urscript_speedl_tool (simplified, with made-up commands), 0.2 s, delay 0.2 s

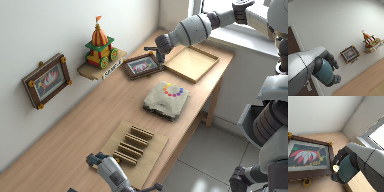R 91 1057 1346, 1 100 0, 12 0 99, 37, tips 21 30 153, 34 87 155, 9 86 154. L -171 864 517, -56 64 53, 46 77 -44, 24, tips 21 -35 153, 30 -80 155, 6 -80 155. Base. Camera 1112, -1 71 71, 100 1 0

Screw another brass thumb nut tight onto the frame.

right: speedl(in_tool([0.001, -0.001, -0.001, 0.00, -0.03, -1.86]), a=5)
right: rq_move(176)
right: set_thumb([0.000, 0.000, 0.000])
right: set_index([0.000, 0.000, 0.000])
right: set_middle([0.000, 0.000, 0.000])
left: speedl(in_tool([0.000, 0.000, 0.000, 0.00, 0.00, 0.00]), a=5)
left: rq_move(203)
left: set_thumb([0.000, 0.000, 0.000])
left: set_index([0.000, 0.000, 0.000])
left: set_middle([0.000, 0.000, 0.000])
set_base([0.000, 0.000, 0.00])
